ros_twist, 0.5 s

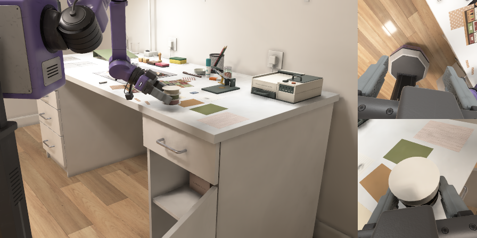R 354 -445 796, -5 -87 -50, -100 5 0, 67. L 573 -15 1057, 0 0 -100, 0 -100 0, 94. Camera -826 -598 1124, 94 9 -33, 10 -99 0

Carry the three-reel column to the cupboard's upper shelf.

right_twist: {linear: {x: -0.027, y: 0.051, z: 0.001}, angular: {x: 0.00, y: 0.00, z: 0.00}}
right_gripper: {position: 0.064}
left_twist: {linear: {x: 0.000, y: 0.000, z: 0.000}, angular: {x: 0.00, y: 0.00, z: 0.00}}
left_gripper: {position: 0.094}
